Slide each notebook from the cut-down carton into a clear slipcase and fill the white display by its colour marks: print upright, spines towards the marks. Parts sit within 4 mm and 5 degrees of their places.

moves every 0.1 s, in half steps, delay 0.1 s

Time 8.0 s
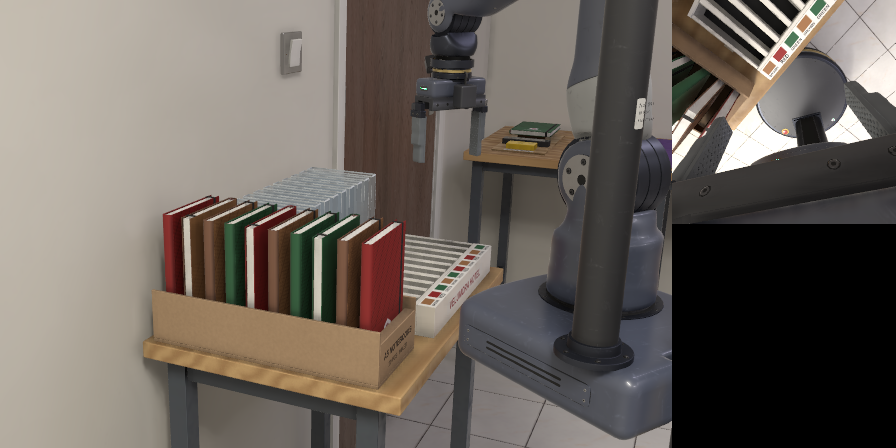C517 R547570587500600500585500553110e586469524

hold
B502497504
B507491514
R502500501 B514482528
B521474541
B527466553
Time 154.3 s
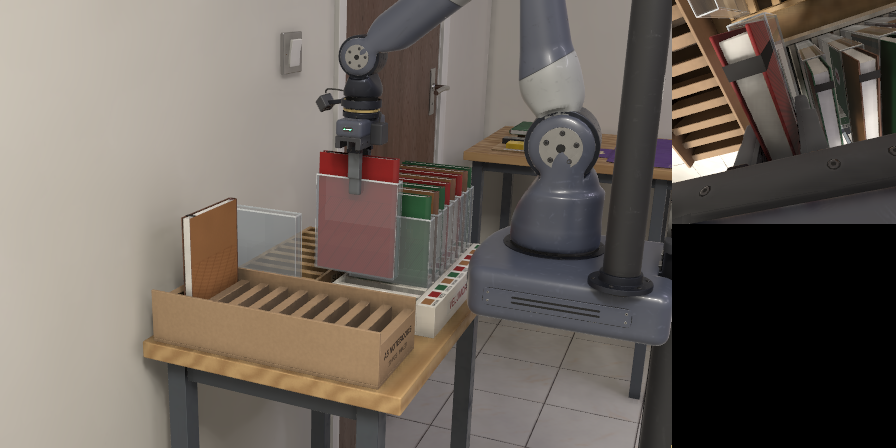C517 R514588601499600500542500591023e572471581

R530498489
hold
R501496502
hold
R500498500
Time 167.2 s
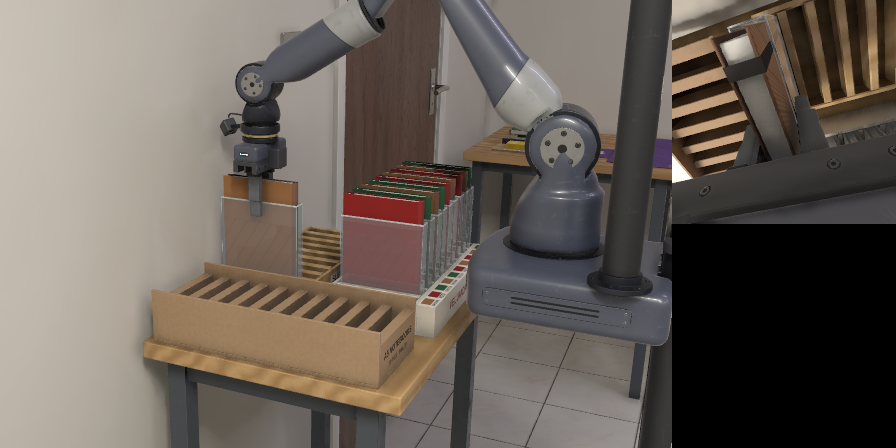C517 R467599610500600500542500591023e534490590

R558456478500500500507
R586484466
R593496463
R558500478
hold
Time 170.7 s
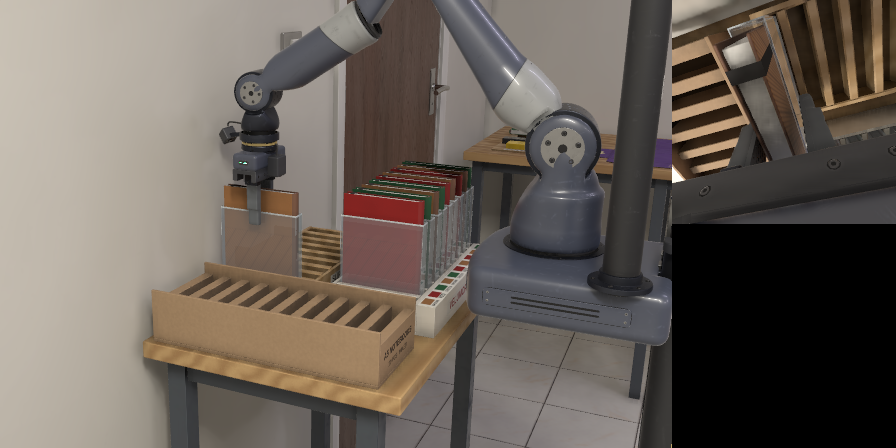C517 R467605610501600500542499591031e531493591

hold
R503498501498498501490
hold
hold
hold
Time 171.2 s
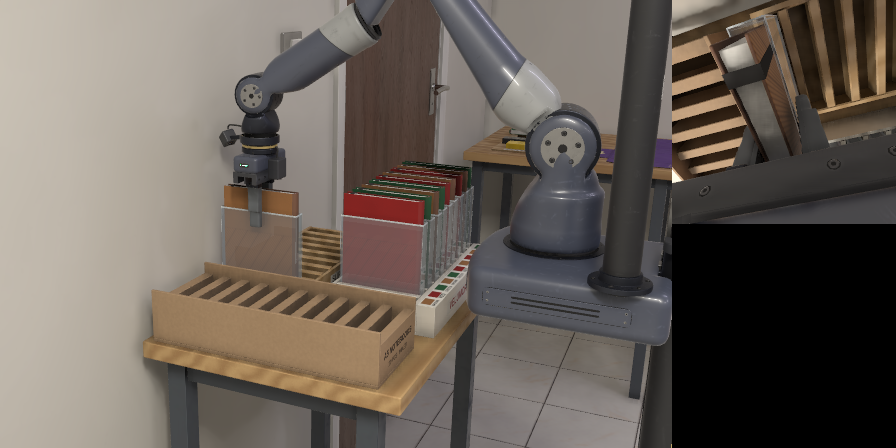C517 R467606610500600500541500591023e530494591

hold
R502498499500500500497
hold
hold
hold
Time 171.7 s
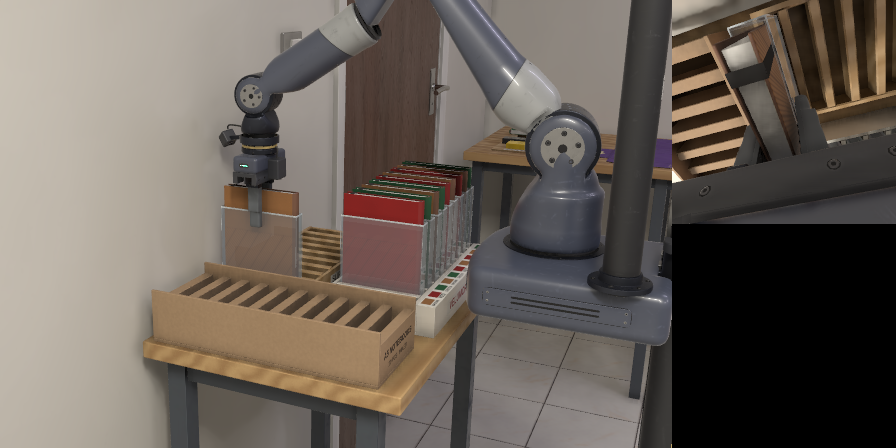C517 R467606610501600500542500591023e530494591

R503488501
R503474501
R503456501
R502442499
R502426499
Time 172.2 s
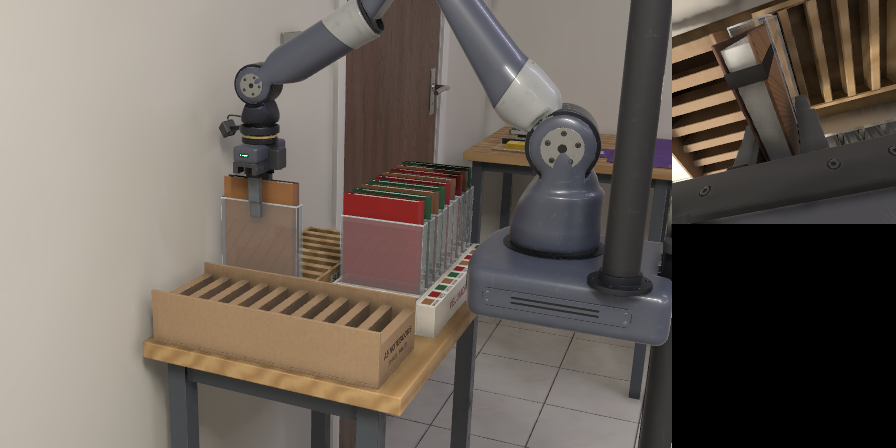C517 R467600610501600500542500591023e532492591

R507422497
R526442490
R551466481
R584484469
R608498458
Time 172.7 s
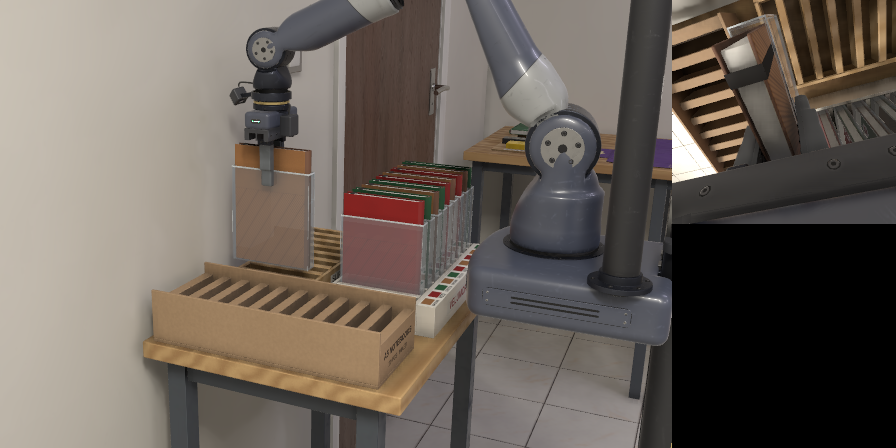C517 R475586607500600500542500591023e543484588

R621504453
R621504453500500500500
R619502454
R616502455
R594502465
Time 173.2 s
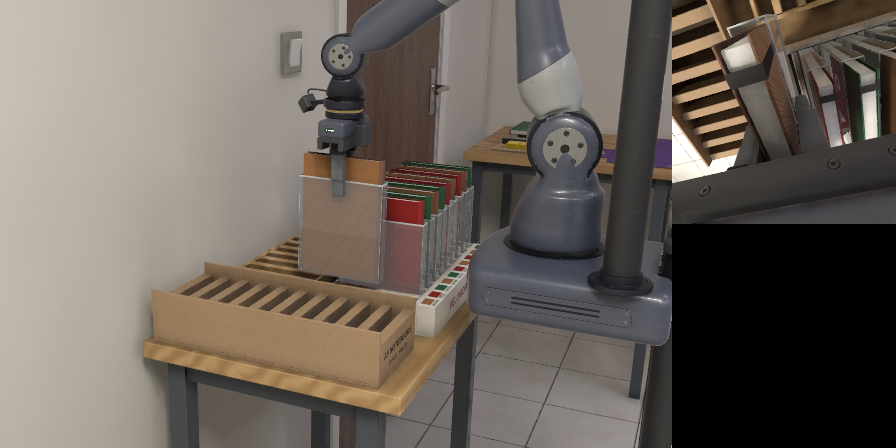C517 R506588594500600500542500591023e565472580

R567502475
R532500488
R509496497
hold
R501496502
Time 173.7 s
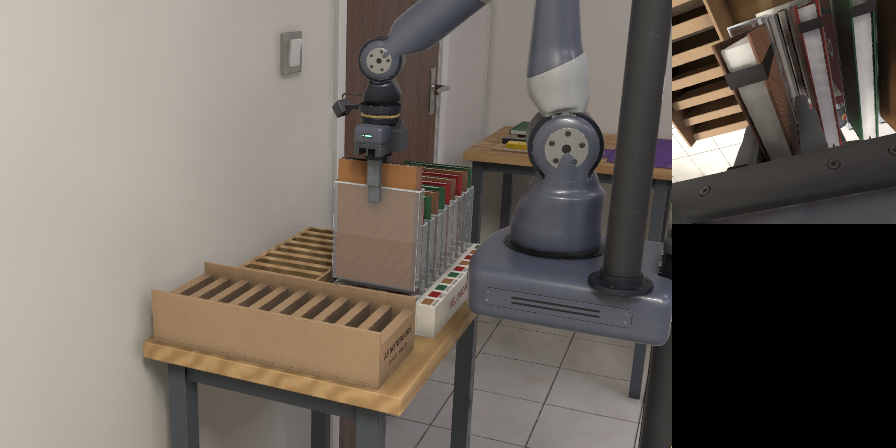C517 R518588589500600500542500591023e577470577

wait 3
R501498502
hold
hold
R500496500
hold
R501504502
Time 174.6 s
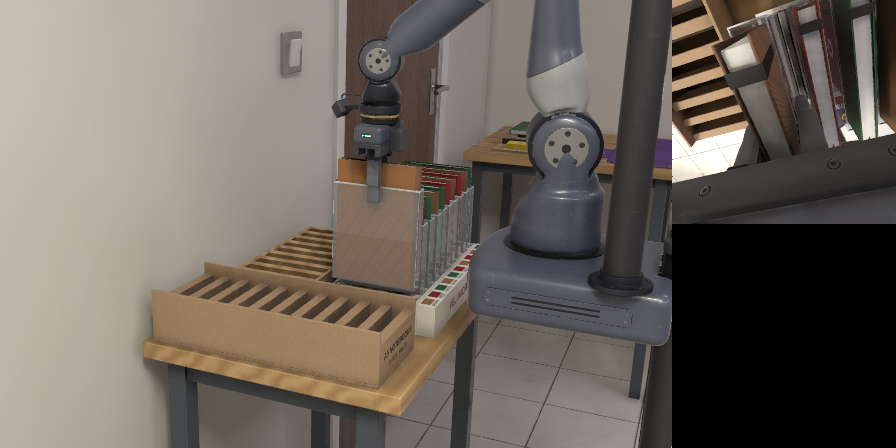C517 R518588589500600500542500591023e577470577

R499516503500502500500
R497522503
R498518501
R500520500
R503530501
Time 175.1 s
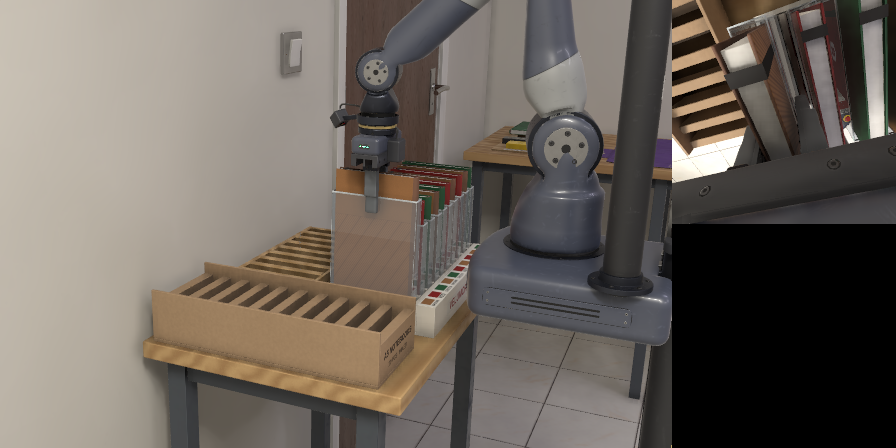C517 R517593589500600500542500591023e572471578

R501542502
R503546501
R502538499
R502524499
R502510499500500500510
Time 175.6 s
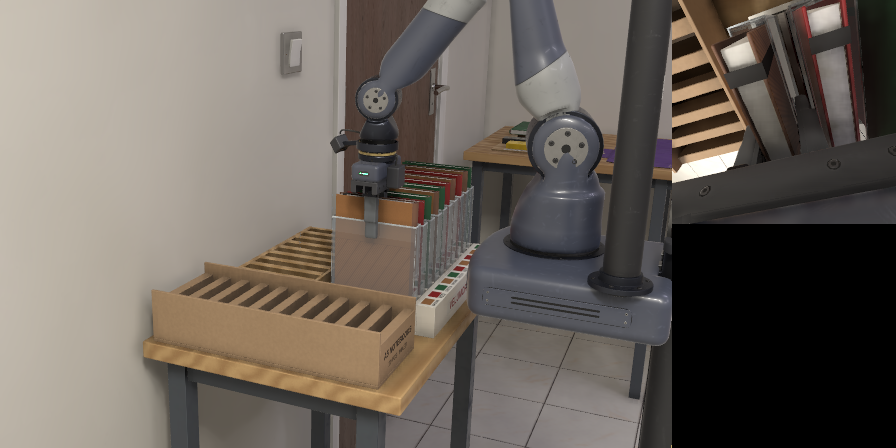C517 R517605589500600500542500591023e562474580

R503502501501500502505
hold
hold
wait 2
R500478500
R500452500
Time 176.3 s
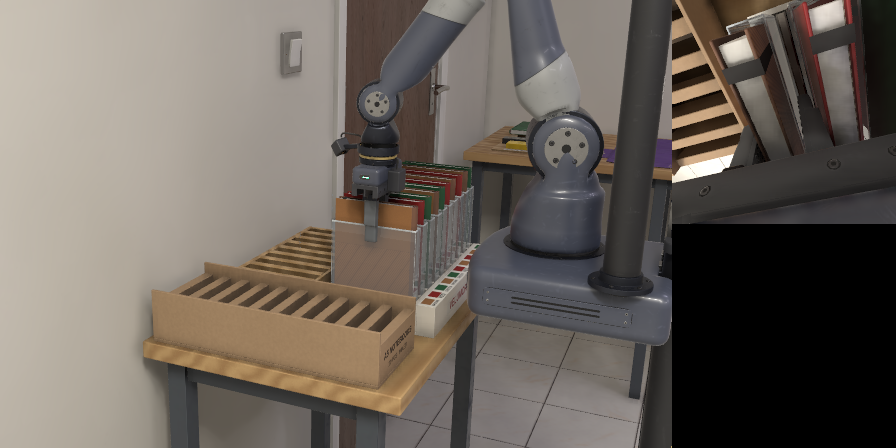C517 R518605589499600500542500591028e561474580

R500420500
R502398499499500498540
R509394497499498498540
R522400492500498500537
R548420480500500500500
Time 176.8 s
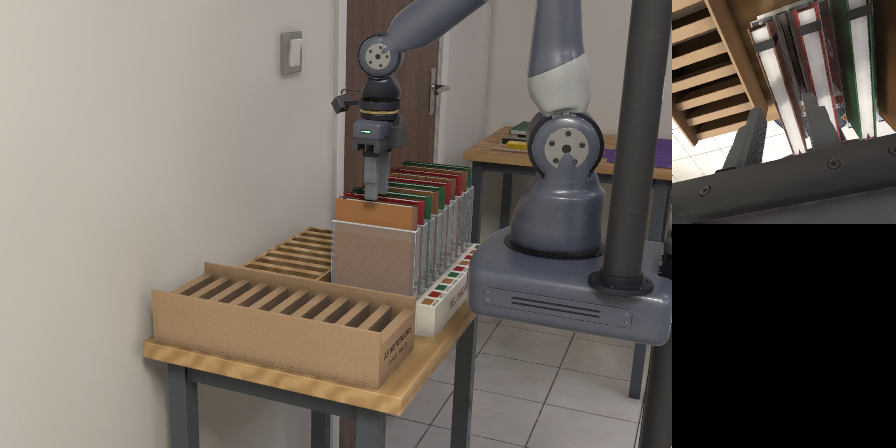C517 R518584589500600500542500591042e581469577

R568444470
R566466471
R549482477
R527494488
hold
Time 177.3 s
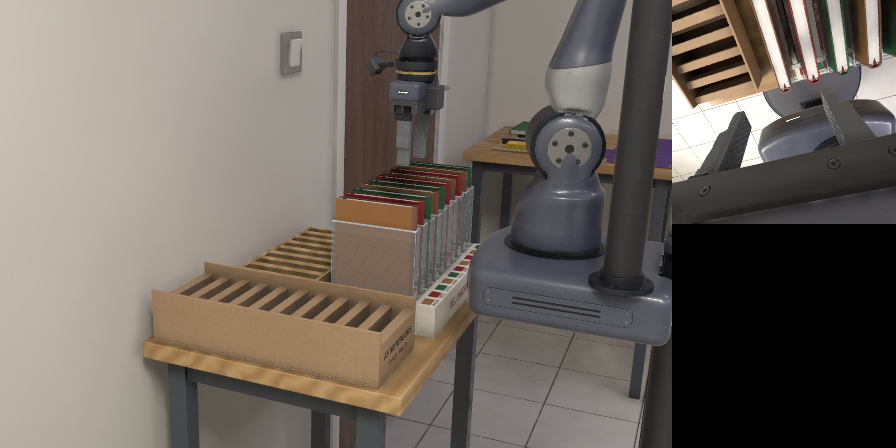C517 R532570582499600500542500591070e606470573

hold
hold
hold
hold
hold
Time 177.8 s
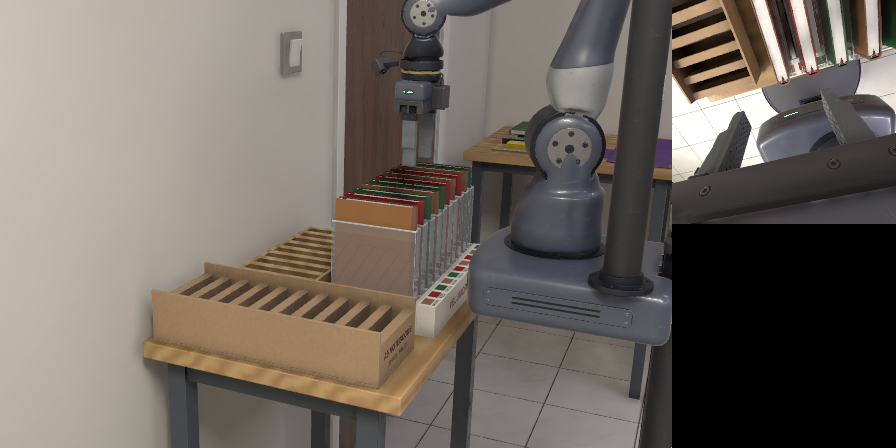C517 R533570582500600500542500591070e607470573

hold
hold
hold
hold
hold
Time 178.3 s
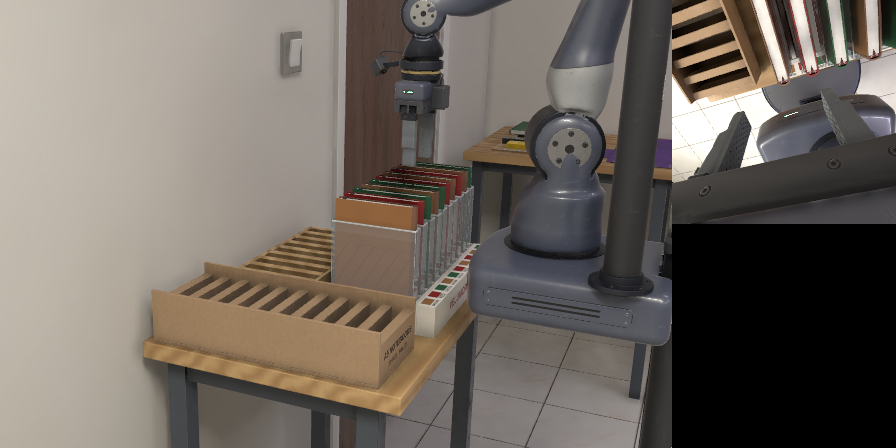C517 R533570582500600500542500591070e607470573

done
